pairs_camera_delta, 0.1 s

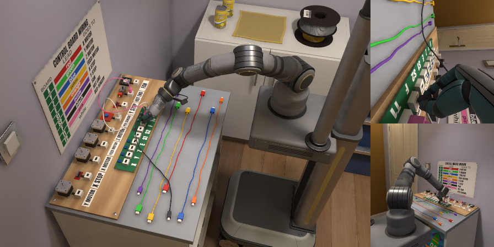R -158 -15 1440, -64 46 61, -32 57 -76, 2, tips 13 28 105, 17 47 107, 6 37 53. Base. Camera 1960, 0 -68 -74

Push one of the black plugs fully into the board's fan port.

position x=-1 y=+5 z=+5 rotation rx=+0.1 ry=+0.2 rz=-0.3 grip=-2 thumb thumb_x=+7 thumb_y=+21 thumb_z=-8 index index_x=+2 index_y=-26 index_z=-13 middle middle_x=+0 middle_y=+0 middle_z=+0 | base forward=+0 left=+0 turn_left=+0.0
